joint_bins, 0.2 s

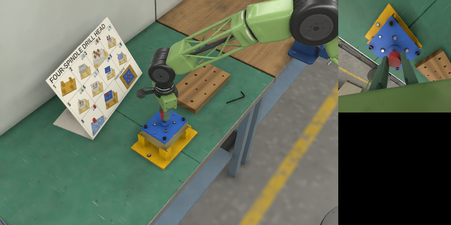R joints -13 48 80 0 52 -34, 972 214 153, 0 0 -100, 73 -68 0, 29. Torso joints 657. Base. Camera 586 1025 1202, 27 -60 -75, -91 -42 0

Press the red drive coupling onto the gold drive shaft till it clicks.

128 128 128 128 127 128 45 128 128 128 128
